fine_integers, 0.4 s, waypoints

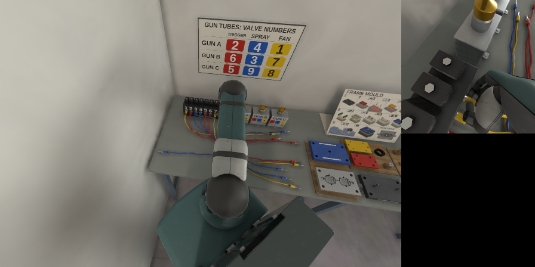R 546 -432 44, 65 18 -74, -59 -50 -64, 0, tips 12 39 105, 18 60 108, 6 45 63. Base. Head -37 55. Camera -4 131 953, 46 -34 -82, -60 -80 0
54647,-43247,4447,-22522,11832,-7182,0,1179,3908,10456,1817,6024,10820,644,4511,6288,0,0,0,-6379,9606

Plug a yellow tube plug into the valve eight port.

54509,-43316,4310,-22580,11705,-7256,0,1128,3660,10477,1808,6204,10817,646,4508,6297,-8,0,-2,-6375,9603
